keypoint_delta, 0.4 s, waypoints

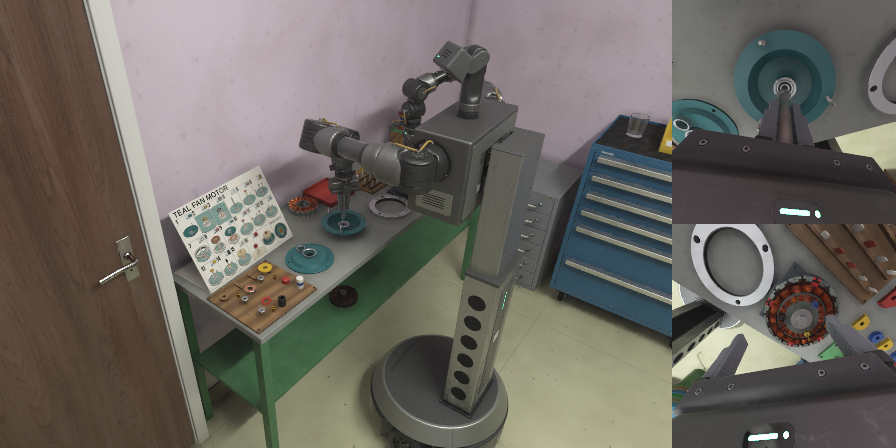R 309 938 1941, 0 100 0, -18 0 98, 110. L 29 1028 1687, 0 100 -1, 96 0 27, 16. Base. Camera 1121, 0 55 84, 100 0 0

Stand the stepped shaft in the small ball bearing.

R499499499 L500506500494499499507500502 B500500500
